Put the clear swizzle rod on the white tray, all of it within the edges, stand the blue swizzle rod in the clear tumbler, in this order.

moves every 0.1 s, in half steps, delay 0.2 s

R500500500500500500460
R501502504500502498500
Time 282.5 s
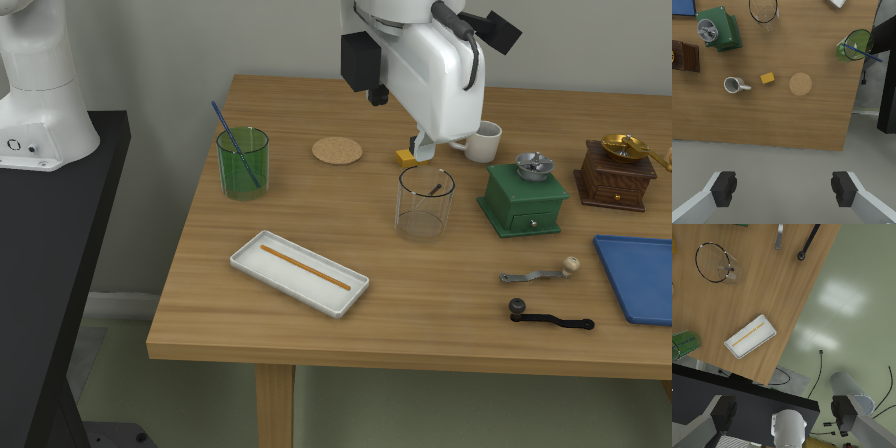C539 R518571377504600508537506407080e406496330 L517547497507600493400506498080e394498505

R502508510499508496500
R502516518501516494500
R505522530500524490500
R507526537499530486500
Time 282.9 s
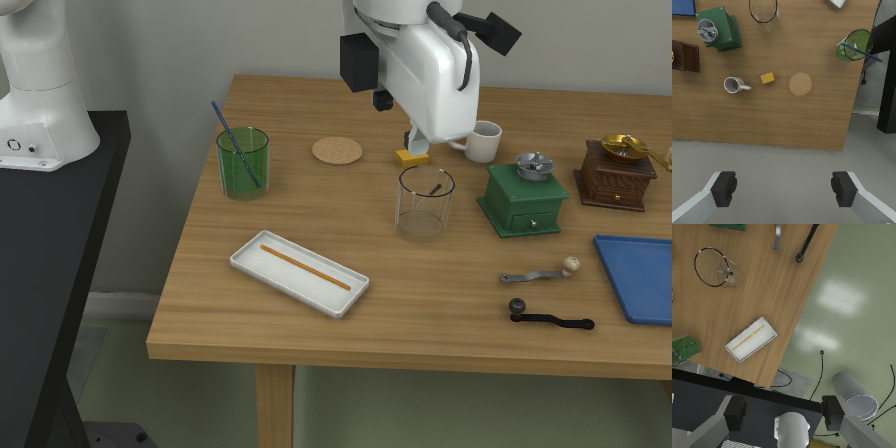C539 R518572378506600508533505406052e406496330 L517547497507600493400506497080e394498505

R508528541500532484500
R506528540502532483500
R504528540504532483500
R504530542506532482500
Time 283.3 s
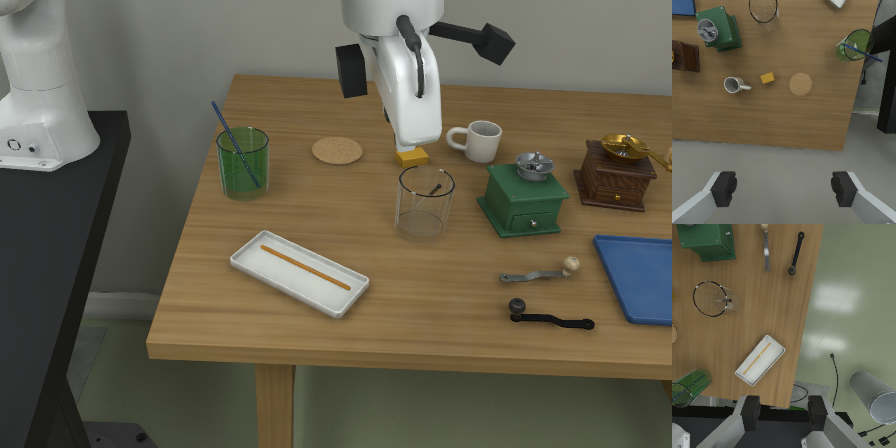C539 R519578386518598505510503401040e407496332 L517547497507600493400506497080e394498505

R504530542506532482500
R506528542506530482500
R506528542508530482500
R506528542510530481500
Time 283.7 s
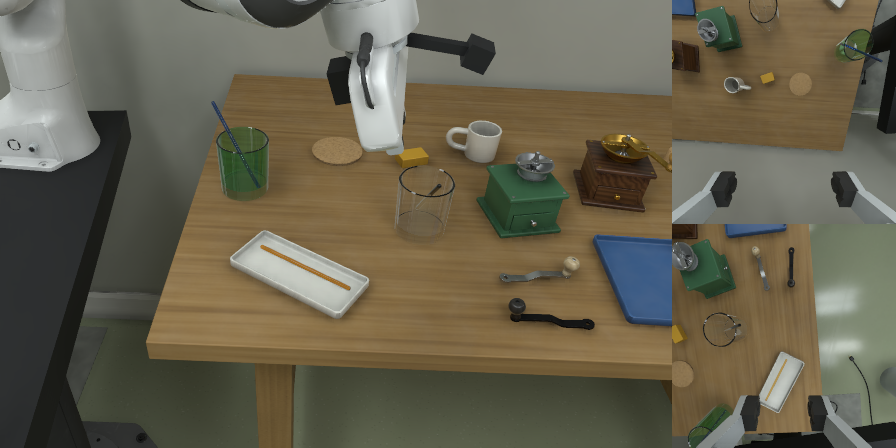C539 R520584396531595502485507401040e410497335 L517547497507600493400506497080e394498505

R506528542510528483500
R508530541510528483500
R510530539512530481500
R508532539514528480500
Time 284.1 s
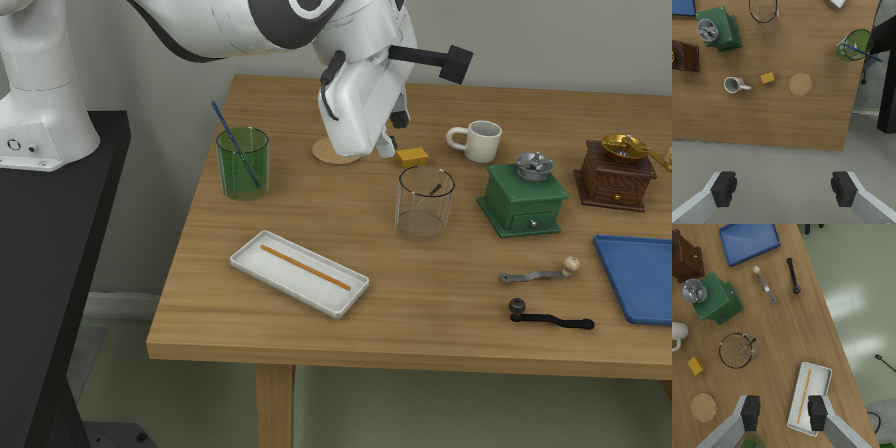C539 R522591405543590500465517408040e415498339 L517547497507600494400506497080e394498505

R509532537514528482500
R514532534514528482500
R516534531516528482500
R519534528516526482500
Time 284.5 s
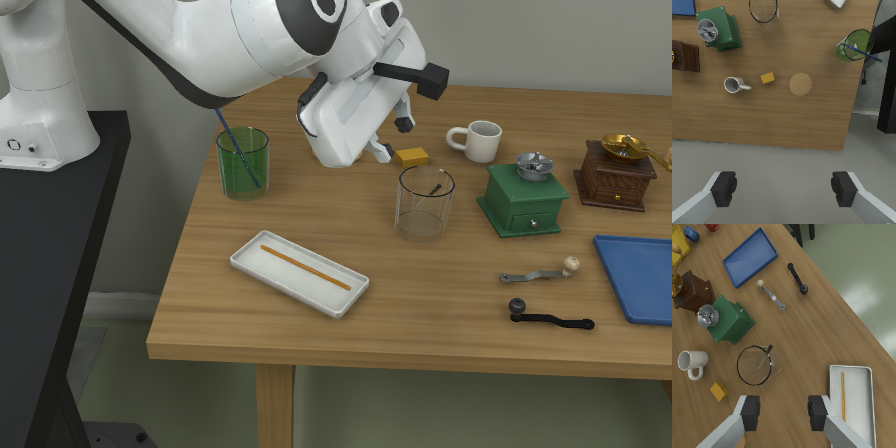C539 R524598413555583497448532421040e421501344 L517547497507600494400507497080e394498505

R522536521516524482500
R520530514513518485500
R514520505510512489500
R509508502505506495500
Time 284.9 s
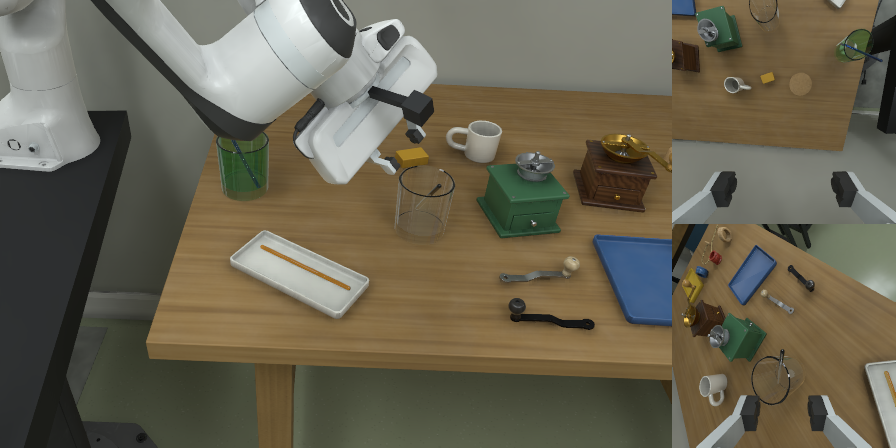C539 R528605419565575495440548437040e428506350 L517548497507600494400506497080e394498505

R504504499
R500500500500500500500
hold
hold
R506506501
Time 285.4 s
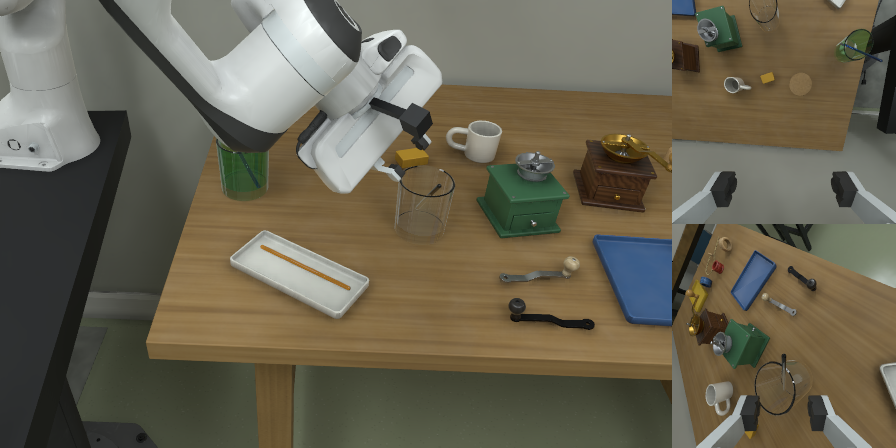C539 R530607419568573495439553441040e430507352 L517547497507600493400506497080e394498505

R516516498
R528530495500498500500
R536538495
R536538495
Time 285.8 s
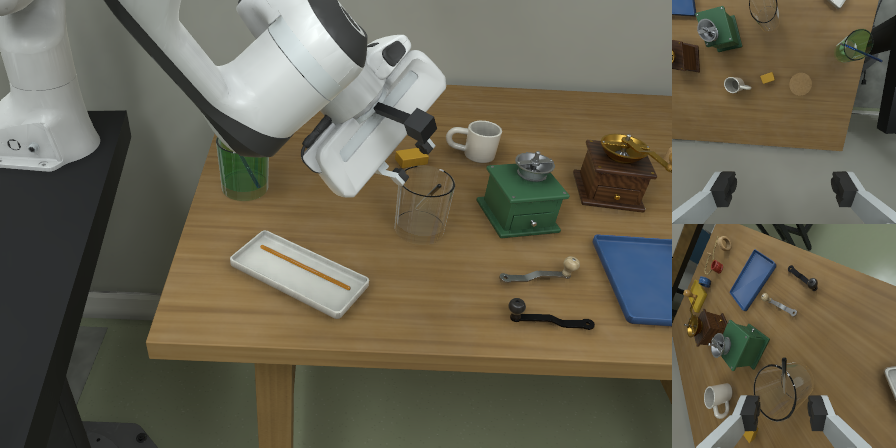C539 R532609419568573495439552441040e432508353 L517547497507600493400506497080e394498505

R528530497500498500460
R518520500
R510510500
R504504499 L500500500
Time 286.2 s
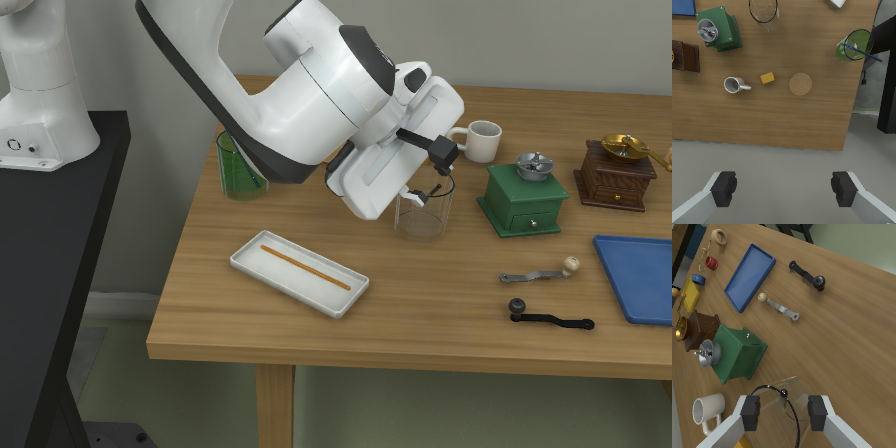C539 R539617418568573496440552440040e439513356 L517547497507600494400506497080e394498505

hold
hold
hold
R500494498
R501482496
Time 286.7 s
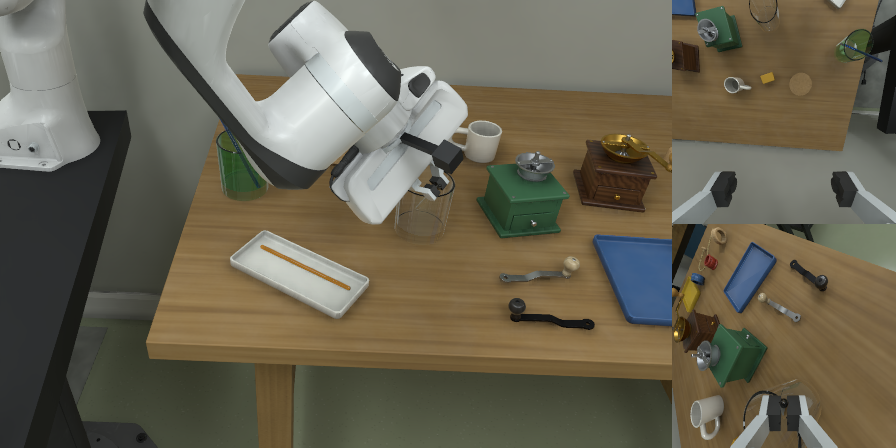C539 R540618418568573496440552440005e440515357 L517547497507600493400506497080e394498505

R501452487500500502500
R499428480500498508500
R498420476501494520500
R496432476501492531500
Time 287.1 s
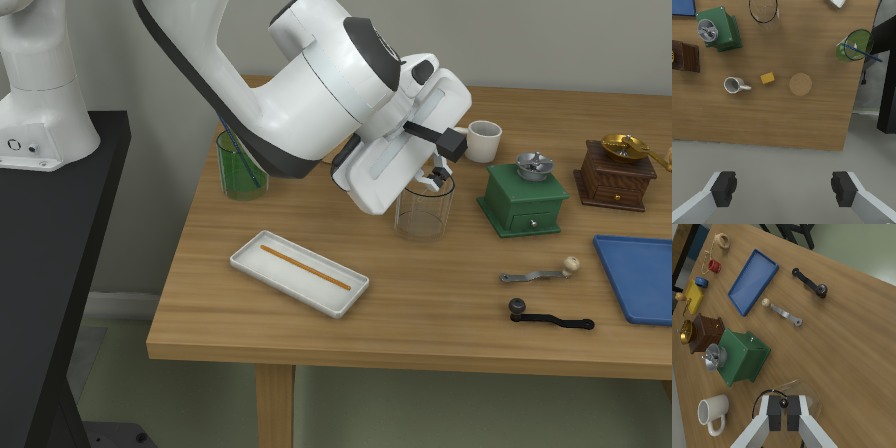C539 R540611416567574496439552439005e438512354 L517548497507600493400506497080e394498505

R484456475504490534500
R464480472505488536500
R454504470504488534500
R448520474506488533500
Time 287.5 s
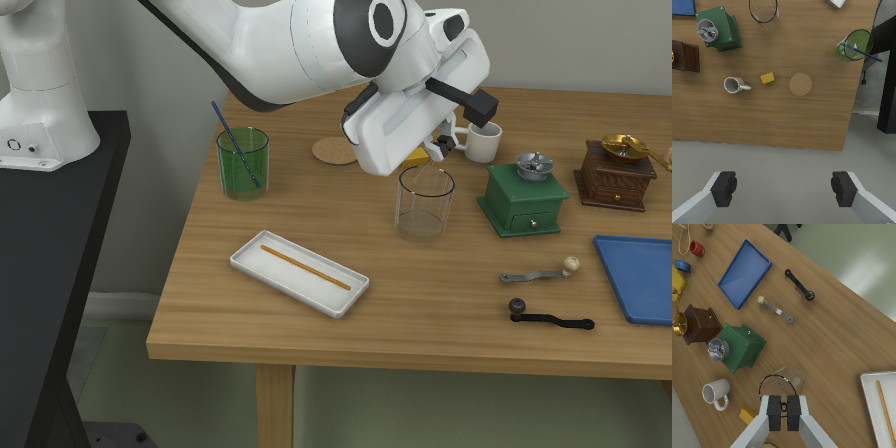C539 R537598411548587501434538435005e432506346 L517547497507600493400506497080e394498505

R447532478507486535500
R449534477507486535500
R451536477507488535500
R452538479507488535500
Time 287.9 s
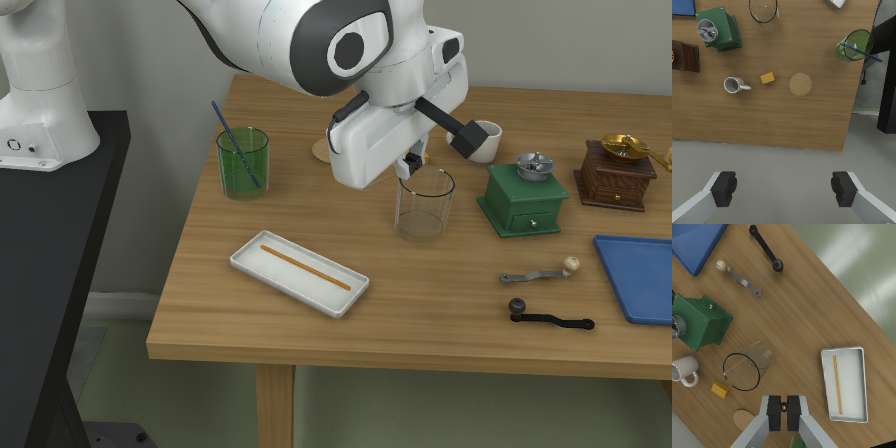C539 R526603405524597509433523429005e427503341 L517547497507600493400506497080e394498505

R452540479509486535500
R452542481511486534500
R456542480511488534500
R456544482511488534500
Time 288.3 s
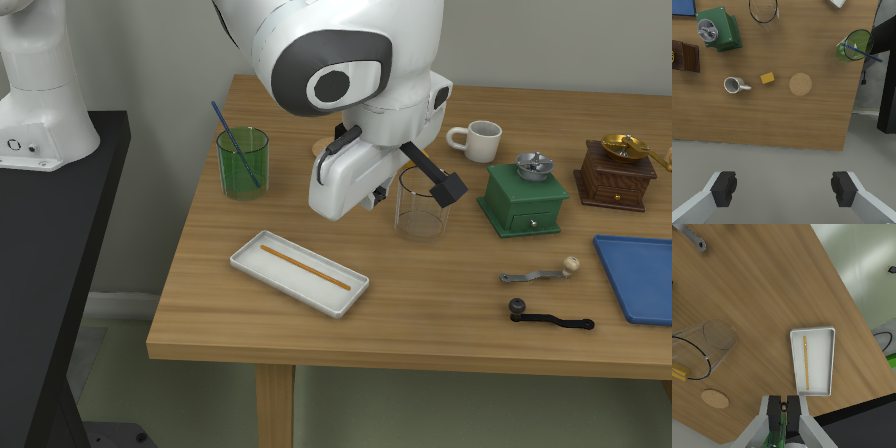C539 R515611400498599516436511424005e427503340 L517547497507600493400506497080e394498505

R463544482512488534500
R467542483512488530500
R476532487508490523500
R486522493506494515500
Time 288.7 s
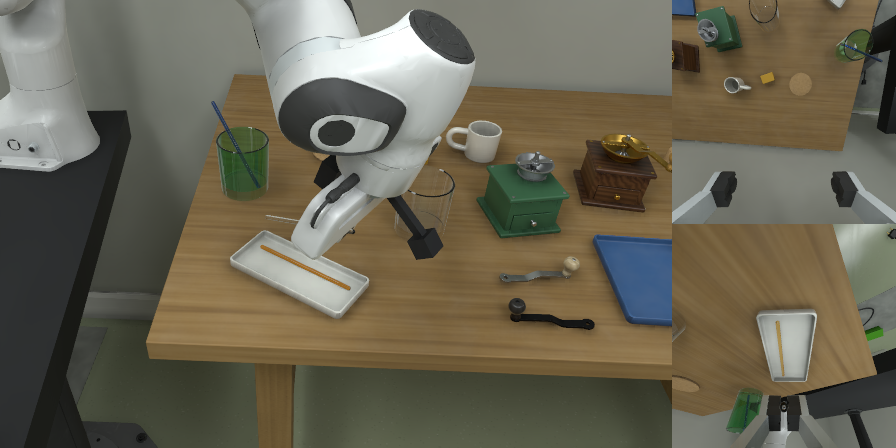C539 R506620396472593523442503418005e433505338 L517547497507600493400507497080e394498505

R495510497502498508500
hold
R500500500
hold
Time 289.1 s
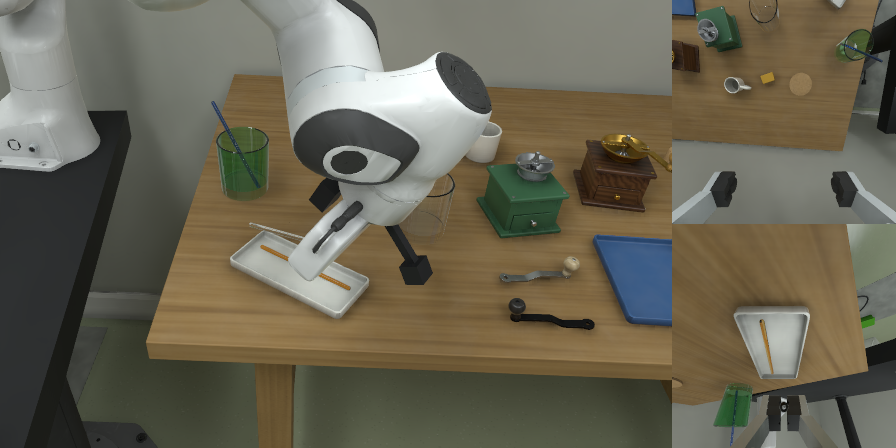C539 R503624395462589525445500416005e438507337 L517548497507600493400506497080e394498505

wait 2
R498508500
R498518500
R496534501502500501500
R498542500
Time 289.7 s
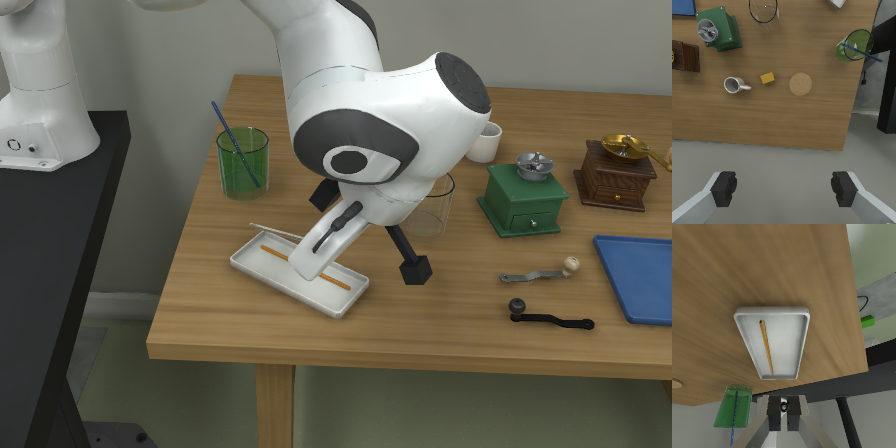C539 R503625395462589524445500416005e438508337 L517547497507600493400506497080e394498505

R496544501500500502500
R499540502
R500538500
R501534498
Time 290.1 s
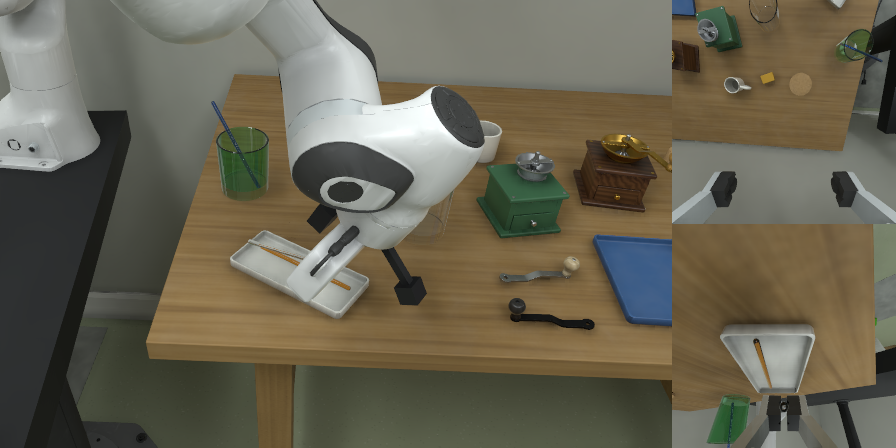C539 R503633395461588525446500416005e443511337 L517547497507600493400506497080e394498505

R501528498
R500522500
R500518500500500498500
R500512500
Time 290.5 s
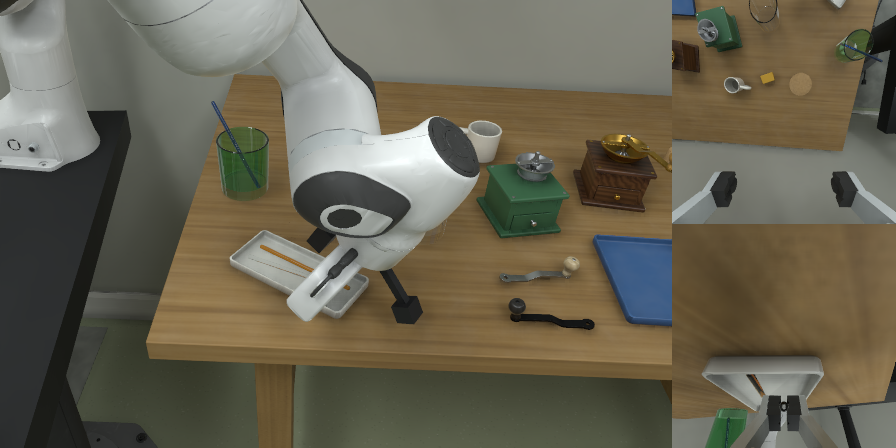C539 R503641395460588525446500416005e448515338 L517547497507600493400506497080e394498505

hold
hold
hold
R500502500500500498510
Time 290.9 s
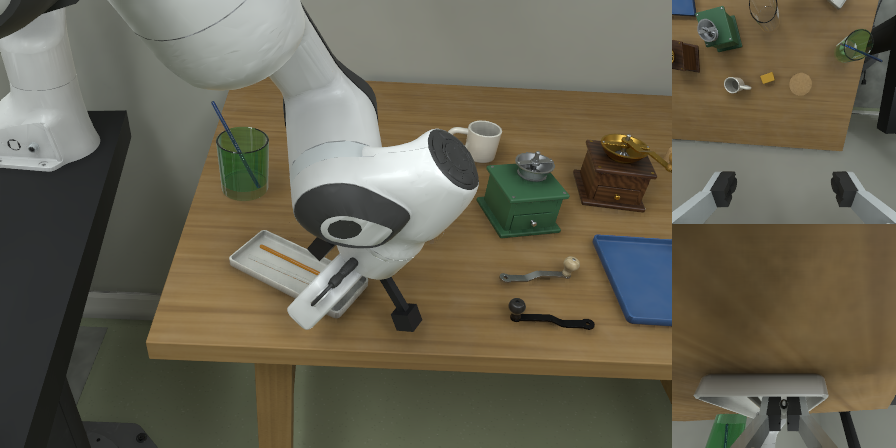C539 R503643395460588526446500416005e449516338 L517547497507600493400506497080e394498505

R500502500500500498509
hold
R500500500
hold
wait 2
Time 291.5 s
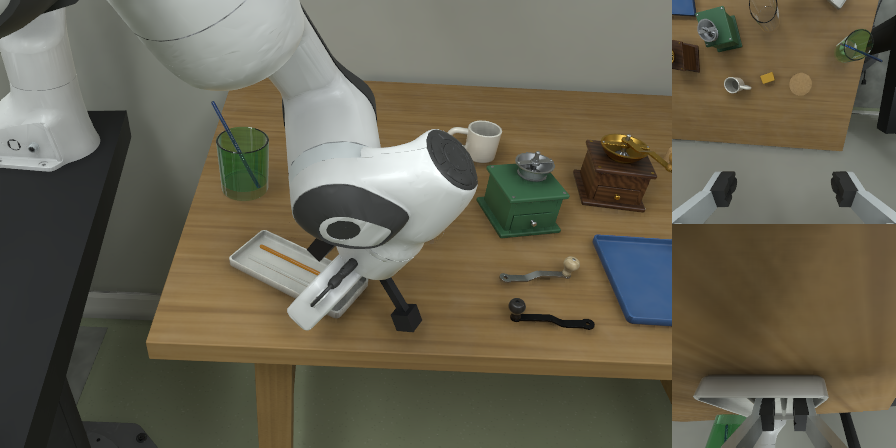C539 R503643395460588526446500416014e449516338 L517547497507600493400506497080e394498505

hold
R500492500500500502500
R499480502
R493456512
R481436525498500500526
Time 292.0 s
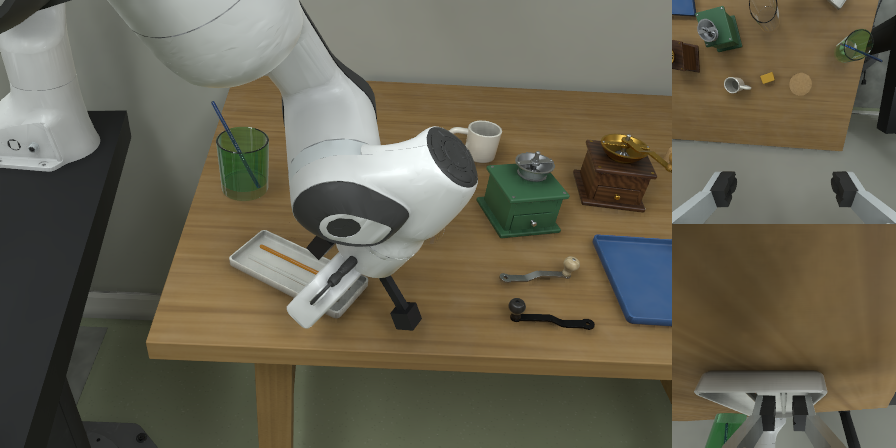C539 R503642395460588526446500416014e449515338 L517548497507600493400506497080e394498505

R468432545493506496500
R456444562487512489500
R452456565484516483500
R456464562481520482500
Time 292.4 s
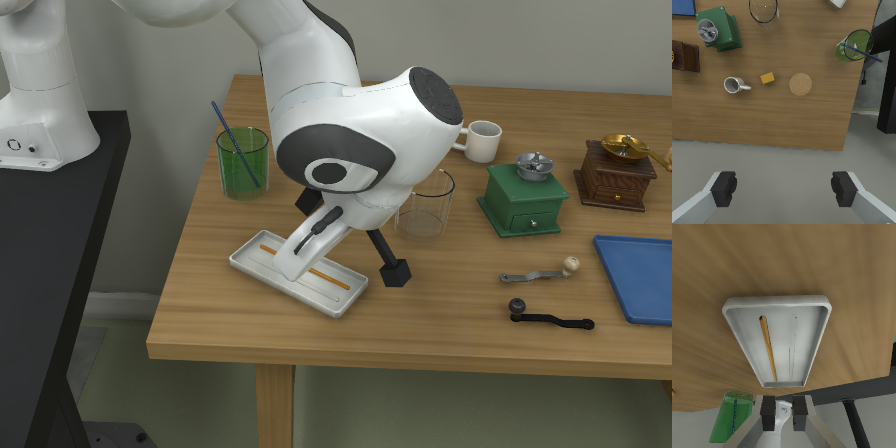C539 R498629402463590524443498418014e440509339 L517548497506600493400506497080e394498505

R459468558481522480500
R459470559480522478500
R459472559482522478500
R459474559482522478500
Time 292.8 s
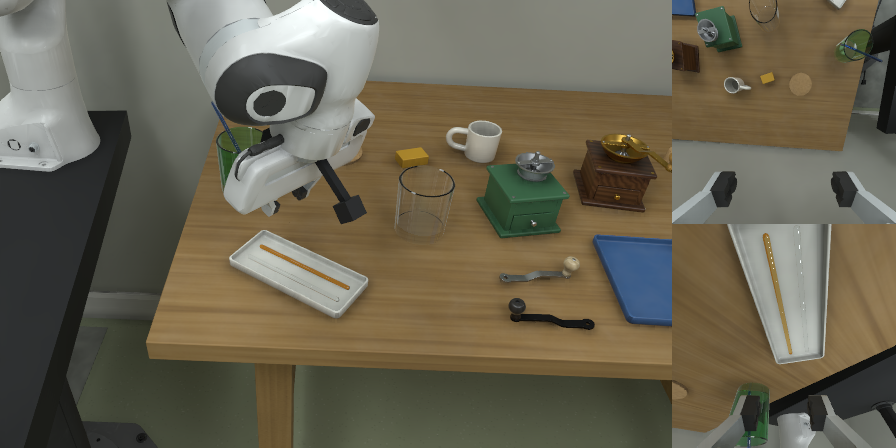C539 R488621416480597515430497429040e427503343 L517548497506600493400506497080e394498505

R459474559484524477500
R459474561486524477500
R459476559488522476500
R457478560488522476500
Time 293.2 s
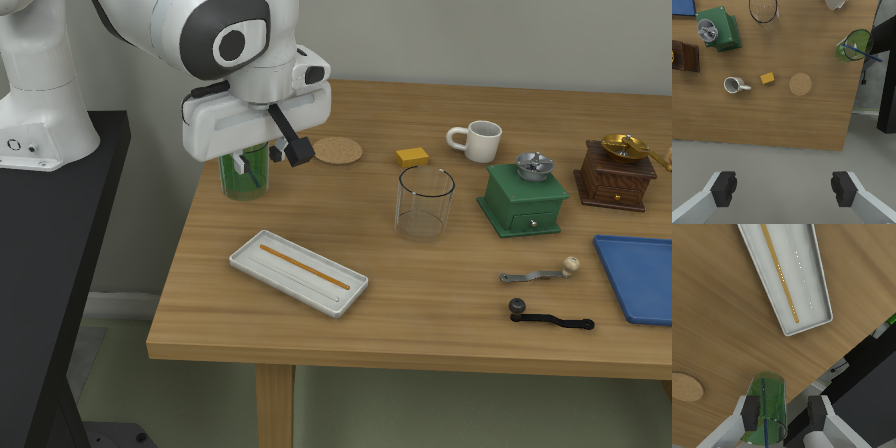C539 R478615429499600504418502443040e419501347 L517547497507600493400506497080e394498505

R458478562489524474500
R460478563489524474500
R459480561491522473500
R458482562491522473500
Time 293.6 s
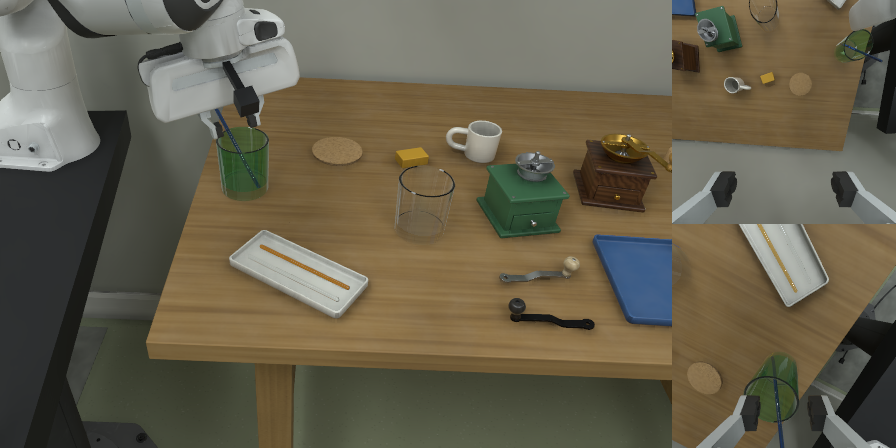C539 R469610442518598494410514459040e416502351 L517547497507600494400506497080e394498505

R456484564493522473500
R458486566493520471500
R462492563495520470500
R467500560496518474500
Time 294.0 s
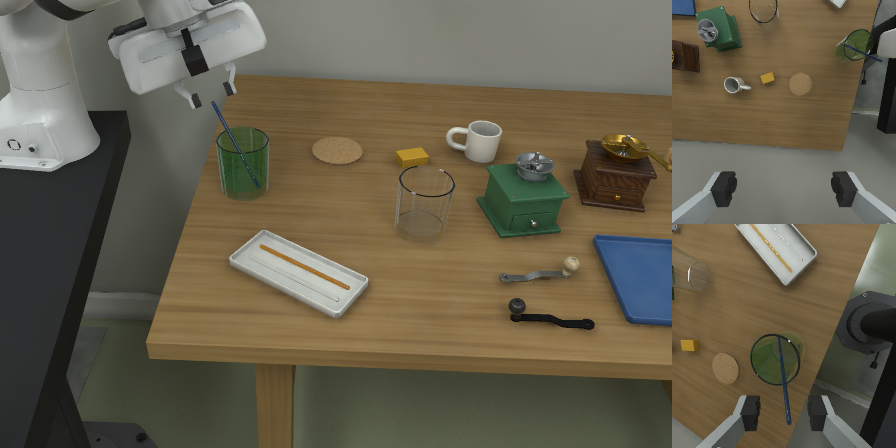C539 R460606456536592484409531473040e417505359 L517547497507600493400506497080e394498505

R483510539497512480500
R498516517499508486500
R503512503
L500500500
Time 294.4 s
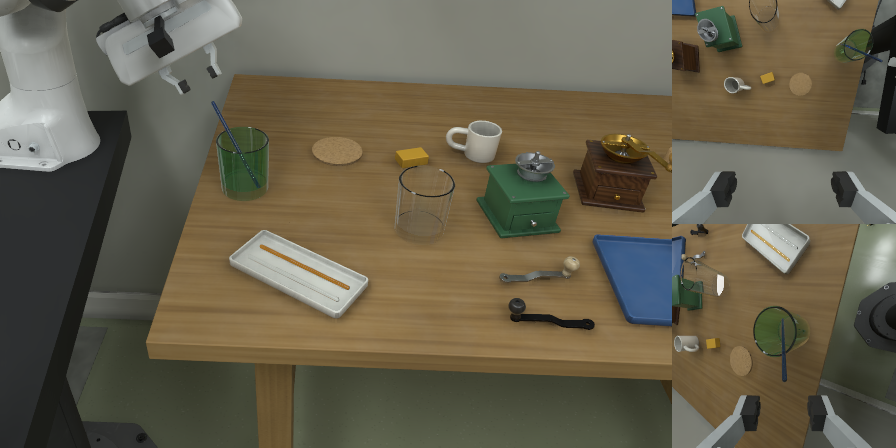C539 R454607466549584476413547483040e418511370 L517548497507600493400506497080e394498505

hold
hold
R507512496498498500500
R515524492
